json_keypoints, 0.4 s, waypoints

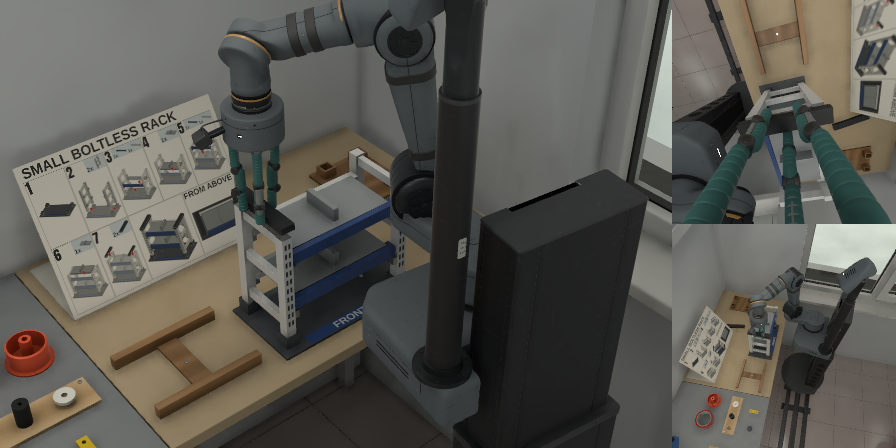R 359 250 278, 0 1 -100, 79 62 1, 40. Base. Camera -937 861 1311, 69 -40 -60, -51 -86 -1
{"arm": {"points": [359.0, 249.6, 398.2, 335.7, 231.9, 278.0, 382.8, 268.7, 278.3]}, "base": [0.0, 0.0, 0.000]}

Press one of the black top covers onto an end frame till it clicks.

{"arm": {"points": [358.7, 249.9, 390.2, 338.4, 235.3, 270.0, 378.7, 266.8, 270.3]}}
